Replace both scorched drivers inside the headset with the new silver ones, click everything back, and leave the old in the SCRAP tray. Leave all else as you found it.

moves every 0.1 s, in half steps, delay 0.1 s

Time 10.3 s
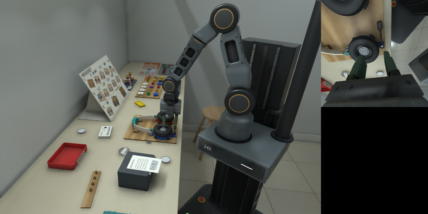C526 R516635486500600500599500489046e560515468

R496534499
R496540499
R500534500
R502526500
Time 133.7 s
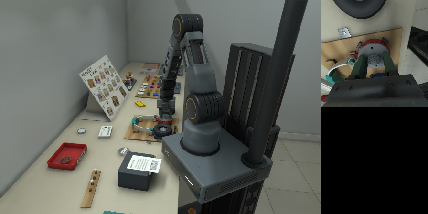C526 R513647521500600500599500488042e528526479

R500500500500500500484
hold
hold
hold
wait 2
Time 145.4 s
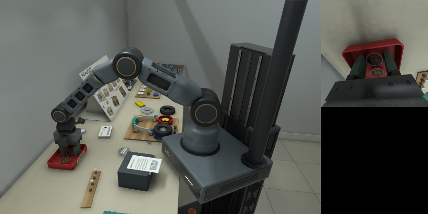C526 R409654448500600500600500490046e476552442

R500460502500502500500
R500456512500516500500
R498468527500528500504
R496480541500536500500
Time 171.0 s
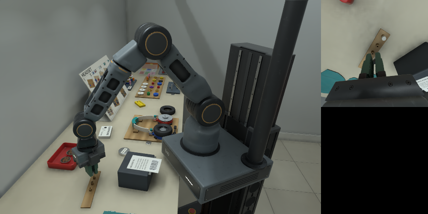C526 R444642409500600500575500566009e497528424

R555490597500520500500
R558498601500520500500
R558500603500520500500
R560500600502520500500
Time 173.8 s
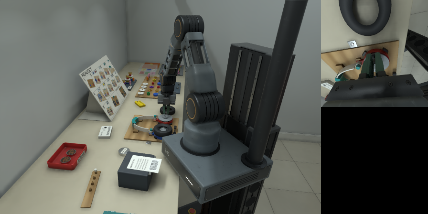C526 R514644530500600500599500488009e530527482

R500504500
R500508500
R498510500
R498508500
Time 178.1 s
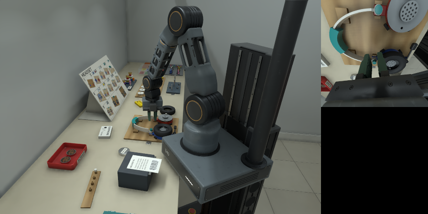C526 R493639497500600500599500514018e524518463

R442500408498480500500
R442500408498480500500
R444500407500480502500
R444500407500480502500
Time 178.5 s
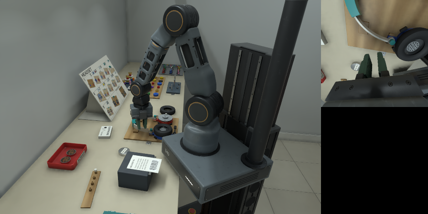C526 R481639478501600501596499528018e519517454

R442500408498480500500
R439502406498480500500
R442502408498480500500
R444500407498480500500
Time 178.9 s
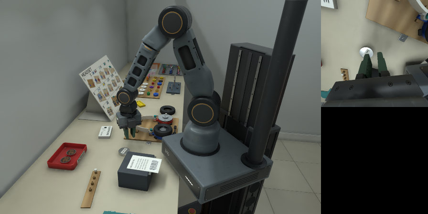C526 R469639458500600501591500542018e514518446

R442500408498480500500
R439502406498480500500
R440502408500480500500
R439504406500480502500
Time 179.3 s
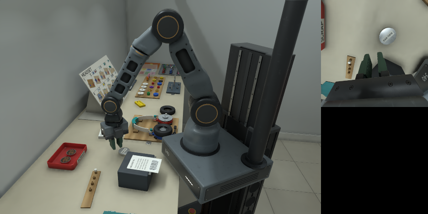C526 R458639439500600500584499555018e508520439

R444510409498480500500
R450524421498482500500
R458538436498484500500
R474542459498488500500
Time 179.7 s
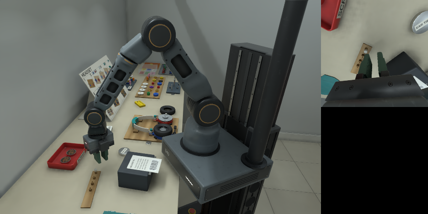C526 R447642421500600501576499566018e500525430

R487534482500492500500
R495520495
hold
hold
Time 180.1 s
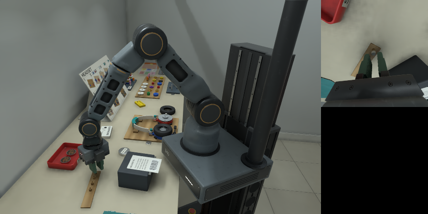C526 R444648417501600501572499569018e494531427

R500500502
hold
hold
R498508500
R498514500
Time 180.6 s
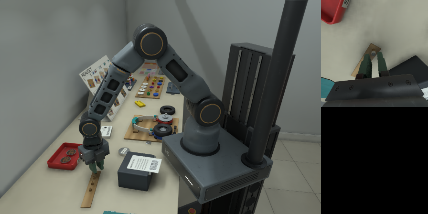C526 R444648417500600500572499569018e494531427

R498516500
R500512502
R500508500
hold
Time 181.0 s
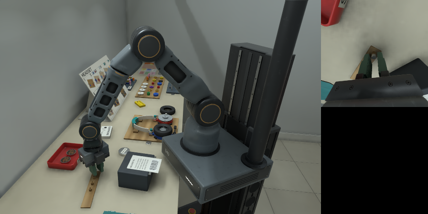C526 R444651418500600500572499569018e492532426

hold
R500500500500500500482
hold
hold
hold
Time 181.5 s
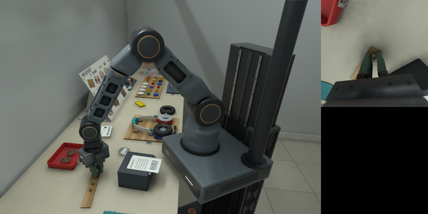C526 R444651417500600500572499569011e492533426

hold
hold
hold
hold
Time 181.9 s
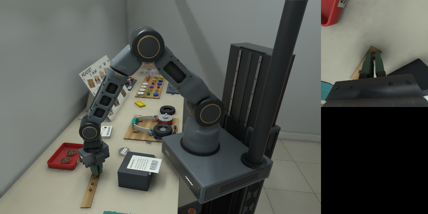C526 R444651417500600500572499569008e492533426

R500490500
R500478502
R503462504500504502500
R508450511500510500500
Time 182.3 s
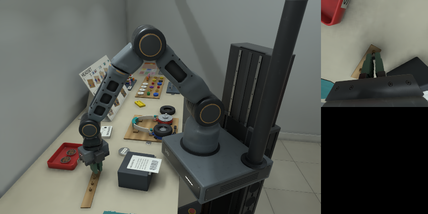C526 R444648418500600500572500569008e493531427

R525442535500516500500
R541444560500520500500
R556462578500522500500
R564484587500522498500
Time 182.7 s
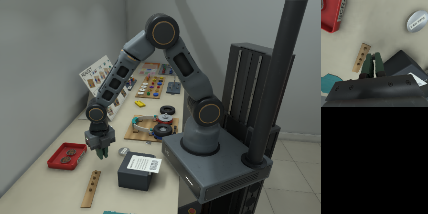C526 R450637427499600500580501560008e503523431

R566496591500522498500
R567500595500524500500
R567500595502524500500
R569500593502524500500
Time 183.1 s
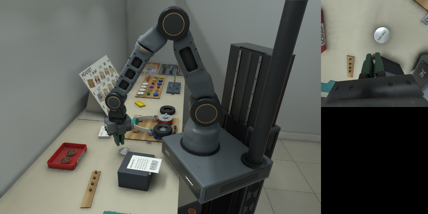C526 R464636446499600499589501545008e512518439

R567500593502522500500
R567502593500522498500
R567502595500524498500
R565500593502524500500
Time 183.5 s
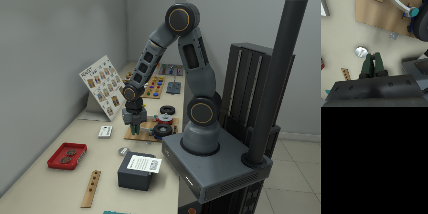C526 R480636468500600499596501527008e522515448

R567500593502522500500
R567500595502522500500
R567500595502524498500
R567502595502524498500
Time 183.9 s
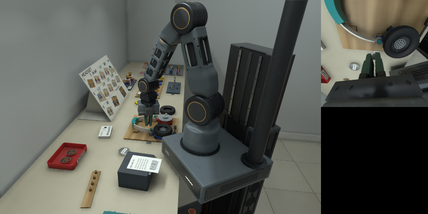C526 R492636485499600499599501513008e526515453

R565504595502522498500
R565506595502522500500
R560516586500522500500
R551528571500518500500
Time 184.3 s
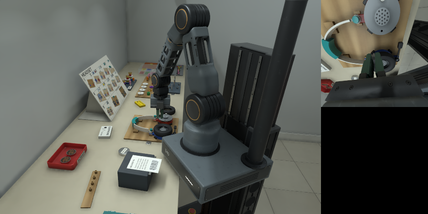C526 R506637504499600500600501496008e529517461

R531538546502512498500
R511536521502506498500
R501524504
hold
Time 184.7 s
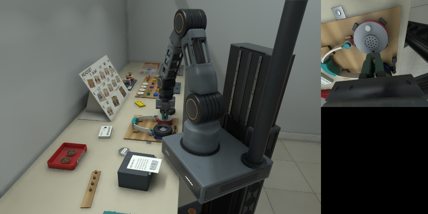C526 R512644512500600500599500489008e529521472

hold
hold
R500504500
R500508500
R500510500
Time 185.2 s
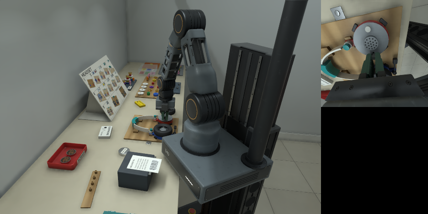C526 R512644512500600500599500489008e529522473

R498508500
R500508500
R500508500
hold
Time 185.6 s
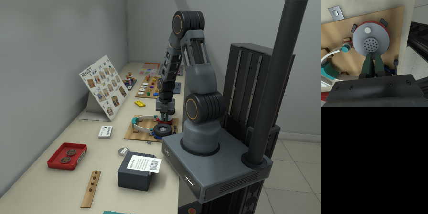C526 R512646512500600500599500489008e528523474

R500502500500502500500
hold
hold
R500502500
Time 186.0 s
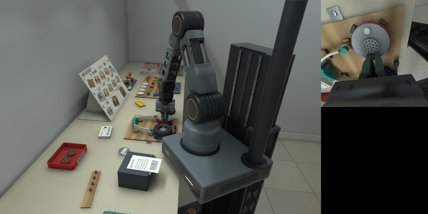C526 R512647512500600500599500488008e528523475

hold
R500506500
R500510500
R500512500
R500514500
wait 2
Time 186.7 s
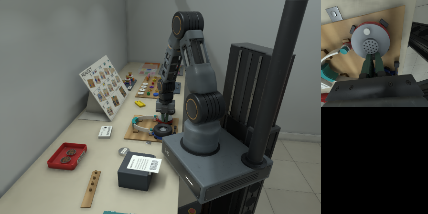C526 R512648512500600500599500488008e527523475

R500506500
R500500500
R500498500
R500496500
hold
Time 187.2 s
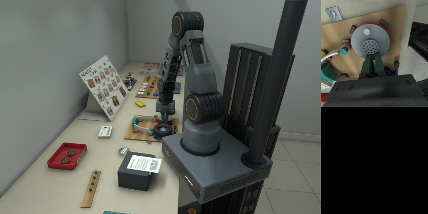C526 R512648512500600500599500488009e527523475

hold
R500498500
R500500500500500500510
R500500500500500500509
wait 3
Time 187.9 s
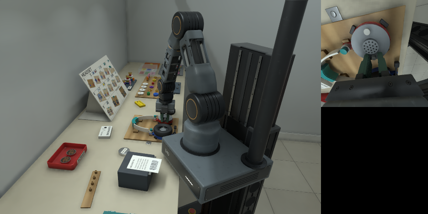C526 R512648512500600500599500488019e527523475

hold
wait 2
R500482502
R501466510500500500489
R506464538
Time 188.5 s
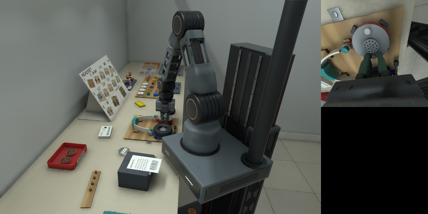C526 R512645513500600500599500488018e528523475

R508474570
R510486594
R513496599
R514500603
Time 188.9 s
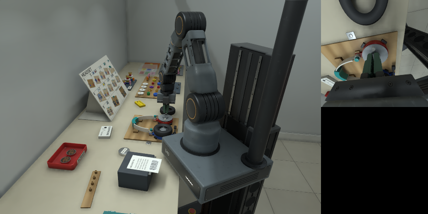C526 R514640528500600500599500488003e530523477

R514504603
R512512593
R510520577
R506526552
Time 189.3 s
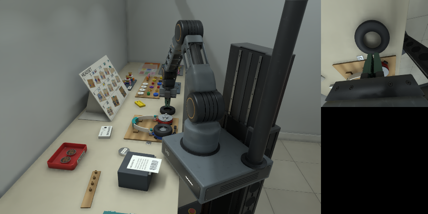C526 R516642548500600499599500488003e531532488

R502526528
R501516510
R500506502
hold
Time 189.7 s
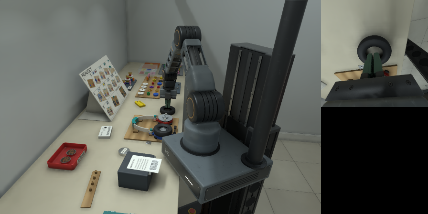C526 R517646554500600500599500488003e531538494

hold
R498510500
R500520500
R500522500
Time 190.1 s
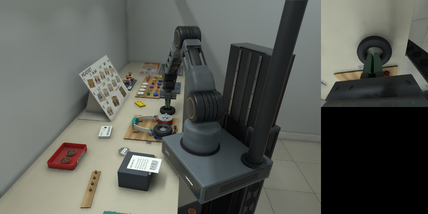C526 R517648553500600500599500488003e531538495

R500516500
R500512500
R500512500500500502509
hold
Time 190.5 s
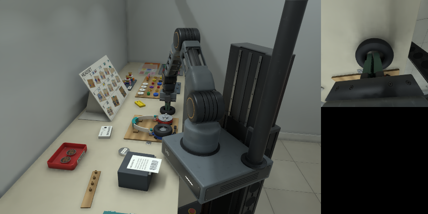C526 R517651553500600500599500488003e530540496

R500502498
hold
hold
hold
R500490500
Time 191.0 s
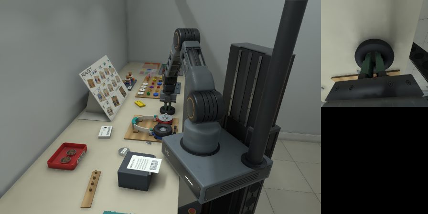C526 R517652553499600500599501488011e530541497

R500478500
R499460494
R497446482
R493440453
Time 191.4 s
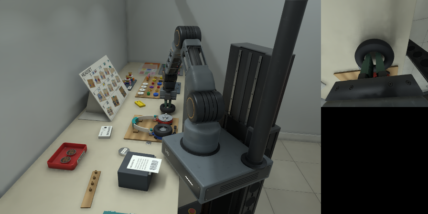C526 R517644552499600500599501488011e531536492

R491448425
R488470405
R486490397500500498500
R487506401
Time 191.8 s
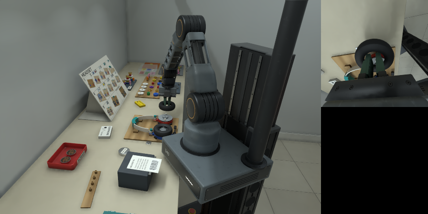C526 R515637536499600500599501488011e531527482

R489514417
R494524448
R496528476
R499520494
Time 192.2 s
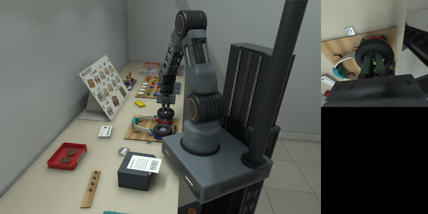C526 R513641522500600501599500488011e530522475

R500508498
hold
hold
R500504500
